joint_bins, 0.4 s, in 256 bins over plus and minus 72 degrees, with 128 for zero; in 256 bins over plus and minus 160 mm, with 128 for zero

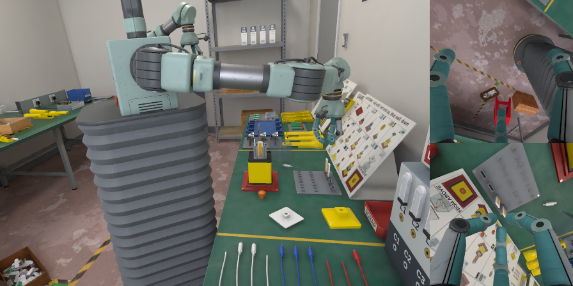R joints 80 28 -84 68 -132 107 95, 607 -210 169, -1 0 -100, -1 100 0, 16, tips 0 -16 146, 14 8 146, -14 8 146. L joints 150 82 -116 116 -136 159 -92, 304 450 432, 0 0 -100, 50 -87 0, 142, tips 0 82 147, 71 -41 147, -71 -41 147. Torso joints 430. Base. Camera -35 -911 532, 28 89 -37, 94 -33 -8

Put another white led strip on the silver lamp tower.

124 125 129 120 128 122 126 29 128 128 128 128 128 128 128 128 128 128 128 128 128 128 128 128 255 128 128 128 128 128 128 128 128 128 128 128 128 128
